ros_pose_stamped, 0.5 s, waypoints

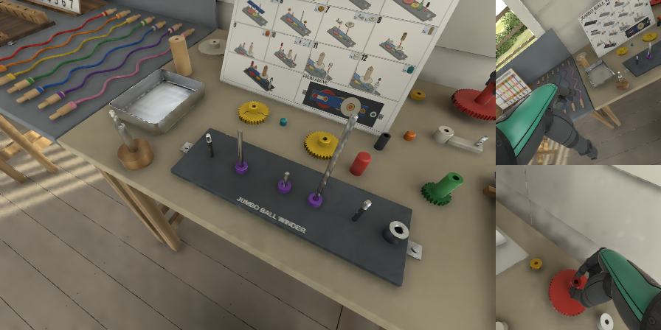R 649 -520 74, 8 33 -94, 98 -22 0, 7, tips 15 31 124, 15 63 125, 7 44 63, -10 41 57, -21 40 52. L 423 448 305, -4 -9 -100, -90 44 0, 96, tips 15 12 123, 21 -106 124, 4 -106 125, -13 -107 122, -28 -104 102. Base. Head 0 34. Camera 219 0 356, 61 0 -79, 0 -100 0
right_pose: {position: {x: 0.6491, y: -0.5195, z: 0.0737}, orientation: {x: -0.769, y: -0.616, z: -0.135, w: 0.106}}
right_gripper: {position: 0.0071}
right_thumb: {thumb_x: 0.0148, thumb_y: 0.0314, thumb_z: 0.1240}
right_index: {index_x: 0.0152, index_y: 0.0626, index_z: 0.1253}
right_middle: {middle_x: 0.0070, middle_y: 0.0444, middle_z: 0.0629}
right_ring: {ring_x: -0.0101, ring_y: 0.0405, ring_z: 0.0569}
right_little: {little_x: -0.0213, little_y: 0.0402, little_z: 0.0518}
left_pose: {position: {x: 0.4229, y: 0.4478, z: 0.3047}, orientation: {x: 0.531, y: -0.846, z: 0.028, w: 0.040}}
left_gripper: {position: 0.0960}
left_thumb: {thumb_x: 0.0151, thumb_y: 0.0120, thumb_z: 0.1231}
left_index: {index_x: 0.0211, index_y: -0.1057, index_z: 0.1242}
left_middle: {middle_x: 0.0040, middle_y: -0.1062, middle_z: 0.1253}
left_ring: {ring_x: -0.0125, ring_y: -0.1069, ring_z: 0.1216}
left_little: {little_x: -0.0281, little_y: -0.1044, little_z: 0.1022}
base: {forward: 0.0000, left: 0.0000, turn_left: 0.000}
head: {pan: 0.001, tilt: 0.601}

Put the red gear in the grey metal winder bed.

right_pose: {position: {x: 0.5820, y: -0.4879, z: 0.1555}, orientation: {x: -0.695, y: -0.698, z: -0.126, w: 0.121}}
right_gripper: {position: 0.0000}
right_thumb: {thumb_x: 0.0152, thumb_y: 0.0394, thumb_z: 0.1218}
right_index: {index_x: 0.0161, index_y: 0.0542, index_z: 0.1228}
right_middle: {middle_x: 0.0060, middle_y: 0.0454, middle_z: 0.0622}
right_ring: {ring_x: -0.0100, ring_y: 0.0425, ring_z: 0.0560}
right_little: {little_x: -0.0212, little_y: 0.0412, little_z: 0.0509}
left_pose: {position: {x: 0.4224, y: 0.4480, z: 0.3048}, orientation: {x: 0.531, y: -0.846, z: 0.028, w: 0.039}}
base: {forward: -0.0001, left: -0.0002, turn_left: 0.000}
